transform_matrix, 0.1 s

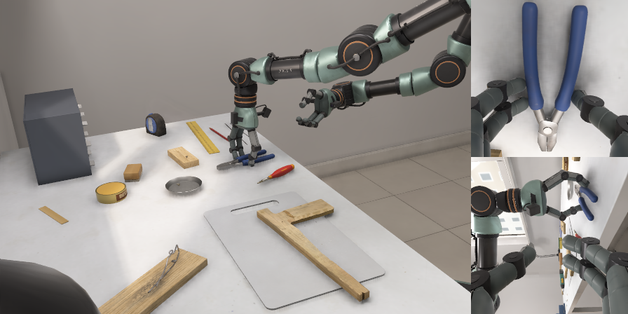R 546 -26 856, 30 95 1, 1 0 -100, 27, tips 0 -23 146, 12 21 146, -12 21 146. L 656 164 778, 4 5 -100, -83 56 0, 46, tips 0 32 146, 12 -33 147, -12 -30 147. Camera 149 1296 1302, 39 -83 -39, -91 -41 -6
right matrix: 0.953 0.008 0.304 0.546 -0.304 0.004 0.953 -0.026 0.006 -1.000 0.006 0.856; gripper: 0.027; thumb: 0.000 -0.023 0.146; index: 0.012 0.021 0.146; middle: -0.012 0.021 0.146
left matrix: -0.560 -0.827 0.038 0.656 -0.826 0.562 0.055 0.164 -0.067 -0.001 -0.998 0.778; gripper: 0.046; thumb: 0.000 0.032 0.146; index: 0.012 -0.033 0.147; middle: -0.012 -0.030 0.147

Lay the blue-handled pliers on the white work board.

right matrix: 0.953 0.007 0.304 0.546 -0.304 0.003 0.953 -0.026 0.006 -1.000 0.006 0.855; middle: -0.012 0.021 0.147
left matrix: -0.561 -0.827 0.037 0.656 -0.825 0.562 0.057 0.164 -0.068 0.002 -0.998 0.777; gripper: 0.028; thumb: 0.000 0.012 0.140; index: 0.012 -0.017 0.144; middle: -0.012 -0.014 0.143
